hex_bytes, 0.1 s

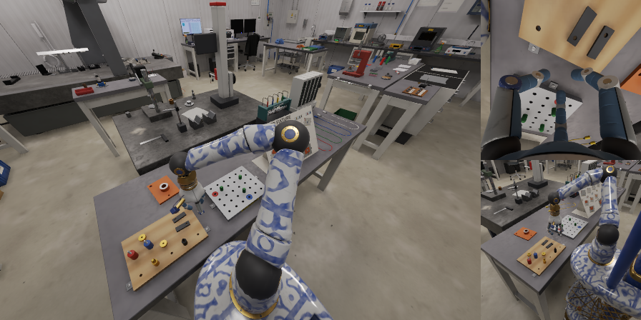R -180 598 356, 0 100 1, -58 0 81, 39, tips 0 -28 146, 24 13 146, -24 14 147. Base. Camera 685, 0 68 73, 100 0 0

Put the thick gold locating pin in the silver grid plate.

9007A17FF800800800B7C800800800800800800800800800800800800
